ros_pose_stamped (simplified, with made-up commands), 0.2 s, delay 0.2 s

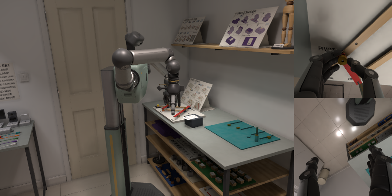R 378 -346 374, 0 -1 -100, 0 100 -1, 126, tips 0 -75 145, 23 74 147, 0 74 147, -23 74 147. L 212 719 71, 0 0 -100, 57 -82 0, 20, tips 0 19 145, 23 -13 146, 0 -19 147, -23 -15 146. Base. Camera 504 -1627 800, -21 94 -27, 98 20 -5
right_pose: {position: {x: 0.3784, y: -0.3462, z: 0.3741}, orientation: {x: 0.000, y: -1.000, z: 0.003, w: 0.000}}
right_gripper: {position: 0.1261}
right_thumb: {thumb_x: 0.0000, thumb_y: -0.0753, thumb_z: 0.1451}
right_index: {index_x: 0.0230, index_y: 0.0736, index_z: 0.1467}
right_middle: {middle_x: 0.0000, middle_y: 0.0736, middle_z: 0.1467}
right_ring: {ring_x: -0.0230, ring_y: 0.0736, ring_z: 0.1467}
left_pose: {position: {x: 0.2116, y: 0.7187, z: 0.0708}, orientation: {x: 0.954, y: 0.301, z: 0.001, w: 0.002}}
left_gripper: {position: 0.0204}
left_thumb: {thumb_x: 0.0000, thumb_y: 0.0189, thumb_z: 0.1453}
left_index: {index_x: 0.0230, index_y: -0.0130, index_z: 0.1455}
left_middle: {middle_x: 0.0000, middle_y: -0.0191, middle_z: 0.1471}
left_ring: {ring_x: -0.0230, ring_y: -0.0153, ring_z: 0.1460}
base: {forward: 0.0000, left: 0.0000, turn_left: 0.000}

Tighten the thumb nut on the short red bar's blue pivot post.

right_pose: {position: {x: 0.3786, y: -0.3463, z: 0.3739}, orientation: {x: 0.000, y: -1.000, z: 0.003, w: 0.000}}
left_pose: {position: {x: 0.2119, y: 0.7187, z: 0.0706}, orientation: {x: 0.956, y: 0.292, z: 0.001, w: 0.003}}
left_gripper: {position: 0.0269}
left_thumb: {thumb_x: 0.0000, thumb_y: 0.0229, thumb_z: 0.1454}
left_index: {index_x: 0.0230, index_y: -0.0175, index_z: 0.1455}
left_middle: {middle_x: 0.0000, middle_y: -0.0236, middle_z: 0.1474}
left_ring: {ring_x: -0.0230, ring_y: -0.0188, ring_z: 0.1450}
base: {forward: -0.0001, left: 0.0001, turn_left: 0.000}
